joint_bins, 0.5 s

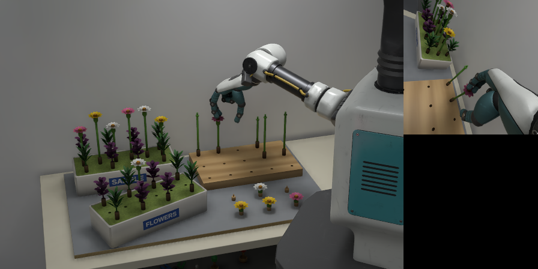R joints 28 47 73 49 -64 -12, 538 -564 163, 8 -2 -100, 100 -3 8, 44, tips 15 17 125, 24 77 126, 6 76 125, -10 40 66, -22 39 59. Torso joints 375. Base. Camera -162 1010 989, 40 -80 -46, -90 -44 -2

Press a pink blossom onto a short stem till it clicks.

143 116 125 103 125 124 118 128 128 128 128 127 128 128 128 128 128 128 128 128 128 128 128 128 128 128
